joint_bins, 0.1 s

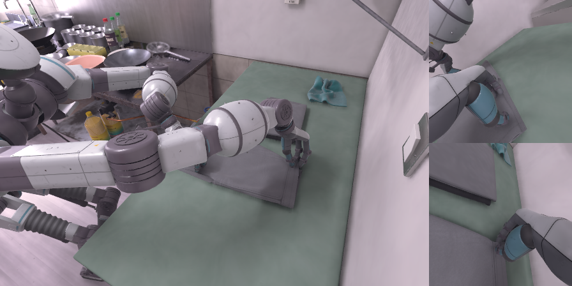R joints 133 6 -108 49 -99 56 -170, 1036 18 26, 6 -37 -93, 85 51 -15, 1, tips 22 49 151, 30 70 153, 6 71 153. L joints 103 46 -70 132 45 -72 51, 640 16 27, 11 -7 -99, -84 53 -13, 50, tips 21 -23 153, 30 -93 154, 5 -93 155. Torso joints 270. Base. Camera 785 -590 697, -6 73 -68, 100 3 -5

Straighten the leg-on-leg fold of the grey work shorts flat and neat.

128 128 128 128 128 128 128 0 128 128 128 128 128 128 128 128 128 128 128 128 128 128 128 128 113 128 128 128 128 128 128 128 128 128 128 128 128 128
